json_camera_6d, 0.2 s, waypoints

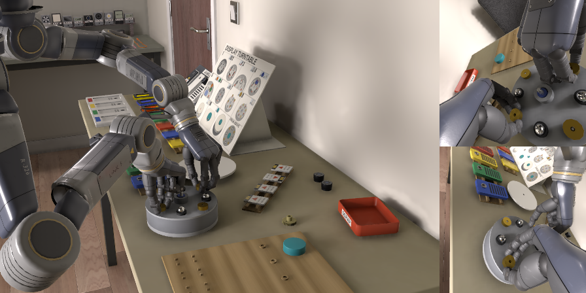R -129 128 1139, 2 93 36, 36 -35 87, 16, tips 14 31 124, 24 62 126, 6 61 125, -10 43 56, -22 42 51. L -46 90 1233, 3 93 37, -69 -25 68, 15, tips 15 -32 124, 24 -61 126, 6 -62 125, -10 -43 56, -22 -42 50. Base. Camera 596, -2 -93 -36
{"right": {"position": [-0.129, 0.128, 1.139], "rotation": [-0.933, -0.114, 0.342, 0.360, -0.346, 0.866], "gripper": 0.016, "thumb": [0.014, 0.031, 0.124], "index": [0.024, 0.062, 0.126], "middle": [0.006, 0.061, 0.125], "ring": [-0.010, 0.043, 0.056], "little": [-0.022, 0.042, 0.051]}, "left": {"position": [-0.046, 0.090, 1.233], "rotation": [-0.725, 0.270, -0.634, -0.688, -0.251, 0.681], "gripper": 0.015, "thumb": [0.015, -0.032, 0.124], "index": [0.024, -0.061, 0.126], "middle": [0.006, -0.062, 0.125], "ring": [-0.010, -0.043, 0.056], "little": [-0.022, -0.042, 0.050]}, "base": [0.000, 0.000, 0.000]}

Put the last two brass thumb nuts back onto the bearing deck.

{"right": {"position": [-0.129, 0.129, 1.139], "rotation": [-0.882, -0.156, 0.445, 0.471, -0.329, 0.818], "gripper": 0.002, "thumb": [0.015, 0.039, 0.122], "index": [0.023, 0.053, 0.124], "middle": [0.006, 0.057, 0.123], "ring": [-0.010, 0.043, 0.056], "little": [-0.022, 0.042, 0.051]}, "left": {"position": [-0.047, 0.091, 1.234], "rotation": [-0.895, 0.179, -0.409, -0.446, -0.322, 0.835], "gripper": 0.001, "thumb": [0.017, -0.043, 0.121], "index": [0.023, -0.053, 0.123], "middle": [0.005, -0.057, 0.123], "ring": [-0.010, -0.042, 0.056], "little": [-0.021, -0.042, 0.050]}, "base": [0.000, 0.000, 0.000]}
